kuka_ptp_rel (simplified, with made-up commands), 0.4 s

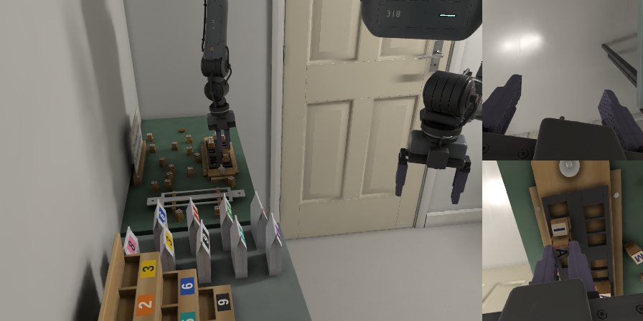R joints 14 97 -98 99 -2 4 65, 81 -579 74, 7 11 -99, 42 -90 -8, 17. L joints 34 -14 -17 78 -4 -114 25, 565 29 291, 0 0 -100, 0 -100 0, 94. Torso joints 672. Base. Camera 1365 -96 773, -83 -27 -48, -30 95 -2

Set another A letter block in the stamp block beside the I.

R: PTP_REL {A1 -0.69, A2 -1.97, A3 -1.03, A4 -3.79, A5 2.54, A6 3.68, A7 0.35}
R: GRIP(8.8)
